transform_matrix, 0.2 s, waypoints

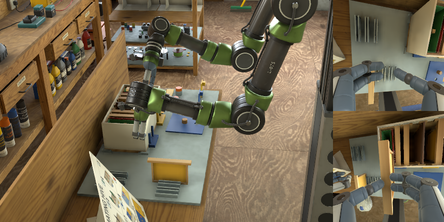R 571 -62 266, 17 18 -97, 3 -98 -18, 10, tips 0 -17 128, 12 11 130, -12 11 131. L 555 125 188, 14 -16 -98, -3 -99 16, 19, tips 0 19 129, 12 -17 130, -12 -18 130. Base. Camera 197 1521 1089, 16 -85 -49, -99 -16 -4
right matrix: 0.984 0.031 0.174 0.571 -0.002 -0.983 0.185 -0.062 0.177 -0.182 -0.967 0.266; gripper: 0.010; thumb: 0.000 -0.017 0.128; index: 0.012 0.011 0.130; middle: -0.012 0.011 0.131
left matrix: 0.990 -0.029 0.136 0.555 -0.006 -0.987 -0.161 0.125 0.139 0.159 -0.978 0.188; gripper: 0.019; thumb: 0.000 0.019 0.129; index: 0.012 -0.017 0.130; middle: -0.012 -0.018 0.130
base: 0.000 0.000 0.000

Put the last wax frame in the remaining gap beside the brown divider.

right matrix: 0.982 0.033 0.185 0.604 -0.002 -0.983 0.186 -0.118 0.188 -0.183 -0.965 0.270; gripper: 0.000; thumb: 0.000 -0.009 0.124; index: 0.012 0.006 0.128; middle: -0.012 0.005 0.127
left matrix: 0.991 -0.029 0.131 0.502 -0.007 -0.987 -0.160 0.148 0.134 0.158 -0.978 0.173
